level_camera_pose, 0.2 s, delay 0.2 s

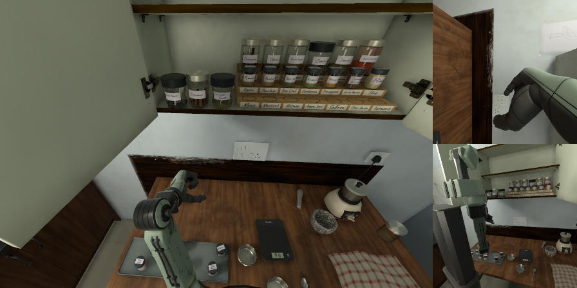R -71 538 391, 66 66 36, -45 -4 89, 37, tips 19 18 149, 20 95 150, 8 53 89, -13 48 79. Base. Head 24 38. Camera 1004, 0 62 79, 100 0 0
R482634348566566536455496589037t500500500i500500500m500500500r500500500 B500500500 E500500

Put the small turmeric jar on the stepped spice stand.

R476658339555573540448492585037
